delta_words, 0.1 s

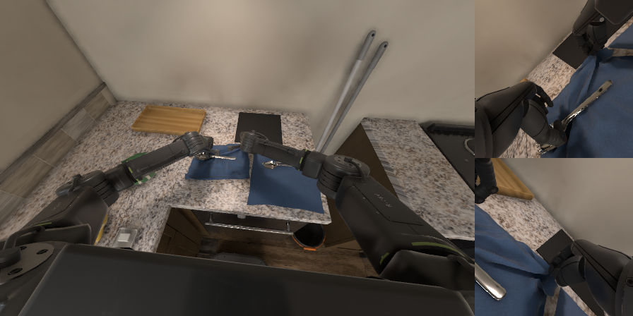R 30 594 498, -1 99 15, -5 -15 99, 0, tips 14 45 100, 17 50 106, 4 46 105, -10 41 103, -24 43 92. L -124 580 449, 0 100 4, -13 4 -99, 16, tips 14 -19 90, 14 -59 91, 5 -36 63, -8 -34 56, -18 -33 50. Base. Head 6 54. Camera 1541, 0 81 58, 100 0 0

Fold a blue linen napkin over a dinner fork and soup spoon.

R left 1 down 1t503520487i498478489m500491495r500500500l500500500 L right 9 down 8 near 5 ccw 1 close 6t500496499i501508498m500500498r500500498l500500498 B500500500
